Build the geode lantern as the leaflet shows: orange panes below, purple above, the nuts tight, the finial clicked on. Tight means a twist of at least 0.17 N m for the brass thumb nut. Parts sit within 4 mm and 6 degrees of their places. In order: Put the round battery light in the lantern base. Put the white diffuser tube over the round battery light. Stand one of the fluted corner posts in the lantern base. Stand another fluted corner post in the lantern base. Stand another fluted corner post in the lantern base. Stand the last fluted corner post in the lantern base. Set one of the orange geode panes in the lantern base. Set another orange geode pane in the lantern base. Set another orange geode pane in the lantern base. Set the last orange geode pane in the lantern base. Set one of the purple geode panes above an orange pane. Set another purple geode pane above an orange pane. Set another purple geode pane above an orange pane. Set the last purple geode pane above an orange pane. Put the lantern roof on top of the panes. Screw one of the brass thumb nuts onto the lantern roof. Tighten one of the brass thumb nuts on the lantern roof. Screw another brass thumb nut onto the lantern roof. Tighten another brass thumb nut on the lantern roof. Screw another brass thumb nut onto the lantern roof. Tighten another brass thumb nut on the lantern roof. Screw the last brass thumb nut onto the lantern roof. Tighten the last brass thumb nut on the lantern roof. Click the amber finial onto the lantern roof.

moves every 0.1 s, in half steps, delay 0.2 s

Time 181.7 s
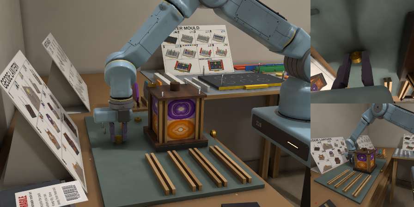C516 R475594478499600501597501524028e535491495

hold
R502500500
R504500502
hold
hold
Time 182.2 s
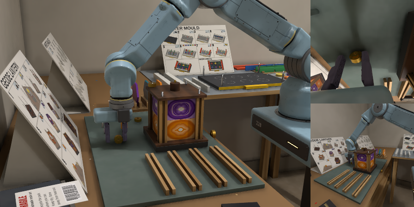C516 R475594478499600501597501524036e535491496

hold
R504496500504498500500
R506490502512498502500
R506492502522500506500
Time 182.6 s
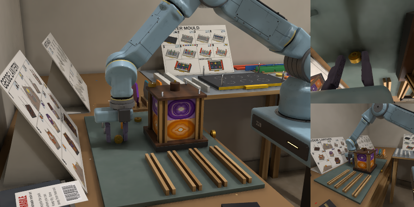C516 R476594478499600502597500525036e536491495

R502496500530500508500
R500498500536500509500
R500496502538500509500
R500496500540500509500
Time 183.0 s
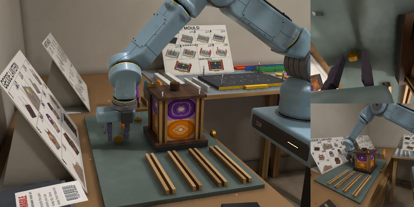C516 R476593478494597522597501525036e540491483

R498496500540500509500
R498496500540498511500
R500498502540498511500
R500500500540500509500
